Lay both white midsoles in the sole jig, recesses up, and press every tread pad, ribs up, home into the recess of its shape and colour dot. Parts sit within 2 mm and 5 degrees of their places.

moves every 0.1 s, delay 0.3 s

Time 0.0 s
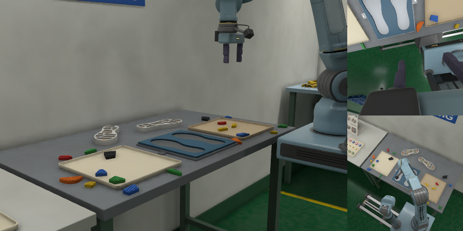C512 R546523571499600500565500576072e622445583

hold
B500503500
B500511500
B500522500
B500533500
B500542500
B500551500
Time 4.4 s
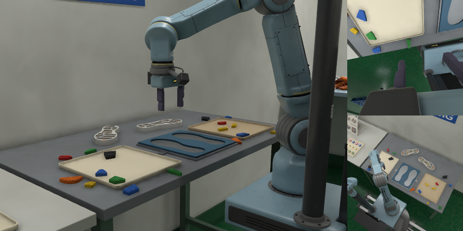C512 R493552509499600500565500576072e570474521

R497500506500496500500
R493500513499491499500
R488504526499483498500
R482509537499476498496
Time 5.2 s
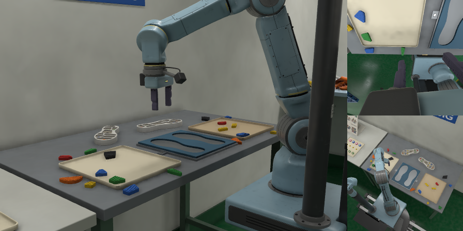C512 R486555525503600499533500594068e561476526

R475515553500465497500
R475515554501466497500
R475515554502466498500
R475516554502465498500
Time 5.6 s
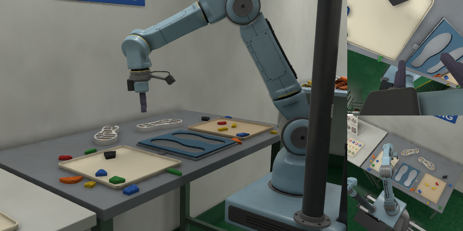C512 R477561545507600501487500599068e551481533

R474516554502465498500
R474517554502465498500
R474517553503465499500
R474517554503465499500
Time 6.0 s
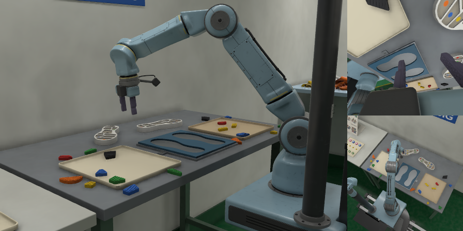C512 R466567569510599507439500580068e538491545

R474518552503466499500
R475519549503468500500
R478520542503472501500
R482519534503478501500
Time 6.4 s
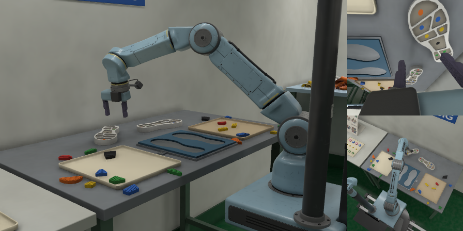C512 R455574592507599515408501539068e528504557

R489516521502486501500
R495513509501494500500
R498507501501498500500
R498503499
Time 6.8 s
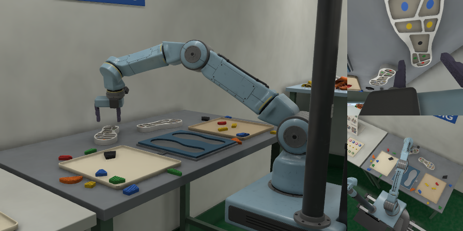C512 R447583609501598521400500503068e521518567

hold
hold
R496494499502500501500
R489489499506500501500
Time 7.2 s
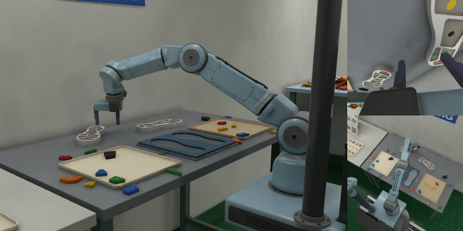C512 R446585610500598522400500499068e520520569

R478493497512501500500
R471501496516502500500
R478507496513501500500
R491508498
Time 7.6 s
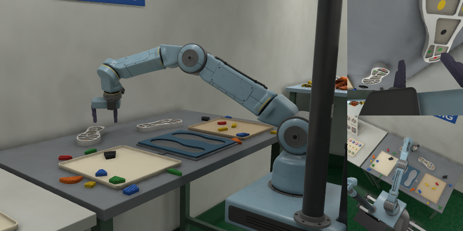C512 R443582610499596528400499500068e519521567

R498507500502500500500
hold
R500501500
hold
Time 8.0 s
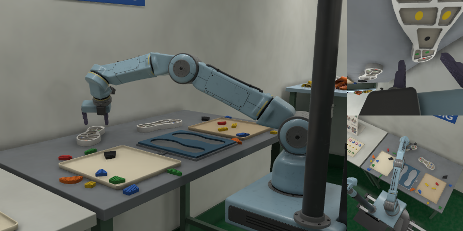C512 R435585609500591541400499501068e511528560

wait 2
R499496500502500500500
R496493500505500500500
R492495499510501500500
R490500498514502500500
